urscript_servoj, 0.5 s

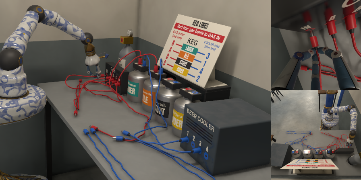R joints -57 53 -49 89 -127 -42 -52, 604 246 824, 30 8 -95, -70 -66 -27, 3, tips 0 -7 148, 12 7 147, -8 2 146. Torso joints 465. Base. Camera -202 -1684 1478, 46 82 -33, 88 -47 6
servoj([-0.9965, 0.9294, -0.8537, 1.5513, -2.2107, -0.7397, -0.9103])
rq_move(250)
set_thumb([0.000, -0.007, 0.148])
set_index([0.012, 0.007, 0.147])
set_middle([-0.008, 0.002, 0.146])
set_torso([0.465])
set_base([0.000, 0.000, 0.0000])

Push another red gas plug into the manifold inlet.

servoj([-0.9918, 0.9266, -0.8423, 1.5616, -2.1959, -0.7010, -0.9421])
rq_move(255)
set_thumb([0.000, 0.000, 0.145])
set_index([0.004, 0.003, 0.143])
set_middle([-0.003, 0.002, 0.144])
set_base([0.000, 0.000, -0.0002])
